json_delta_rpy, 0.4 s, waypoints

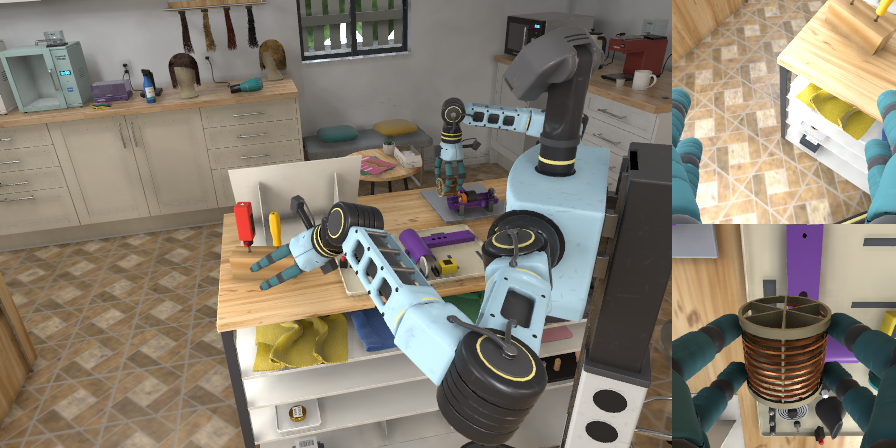R 366 -454 194, 1 2 -100, -62 79 1, 50, tips 19 -32 131, 19 34 131, -19 33 131, -19 -33 132. L 463 276 316, 75 -25 -61, -32 -95 0, 112, tips 19 66 131, 19 -66 131, -19 -66 131, -19 66 131. Base. Camera 3 915 793, 43 -77 -46, -89 -46 -6

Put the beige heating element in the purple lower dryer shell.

{"right": {"position": {"x": -45.4, "y": -177.0, "z": -15.2}, "rotation": {"roll": -0.5, "pitch": 0.0, "yaw": 0.0}, "grip": 0.32, "thumb": {"thumb_x": 0.0, "thumb_y": 11.0, "thumb_z": -1.9}, "index": {"index_x": 0.0, "index_y": -16.1, "index_z": -2.9}, "middle": {"middle_x": 0.0, "middle_y": -14.9, "middle_z": -2.9}, "ring": {"ring_x": 0.0, "ring_y": 13.0, "ring_z": -1.9}}, "left": {"position": {"x": 0.2, "y": -0.2, "z": -0.1}, "thumb": {"thumb_x": 0.0, "thumb_y": 0.1, "thumb_z": 0.0}, "ring": {"ring_x": 0.0, "ring_y": 0.1, "ring_z": 0.0}}}
